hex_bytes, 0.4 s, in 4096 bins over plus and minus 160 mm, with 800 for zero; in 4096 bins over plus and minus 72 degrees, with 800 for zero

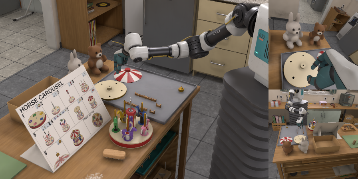R -93 892 1591, -21 97 -11, -31 4 95, 9, tips 15 30 124, 15 64 125, 7 44 75, -10 40 66, -21 40 59. Base. Camera 1860, 0 54 84, 100 0 0

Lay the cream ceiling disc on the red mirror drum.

8017FA7FD800800800E8E80080080080080080080080080080080080080080080072C66F853
